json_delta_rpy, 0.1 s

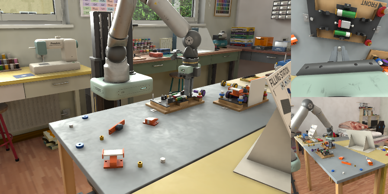R 514 94 81, 0 0 -100, -24 97 0, 12. Camera 1189 -623 373, -77 56 -31, 58 81 0

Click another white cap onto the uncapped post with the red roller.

{"arm": {"position": {"x": -5.2, "y": 22.8, "z": 1.7}, "rotation": {"roll": -0.1, "pitch": -0.1, "yaw": 0.2}, "grip": 0.00}}
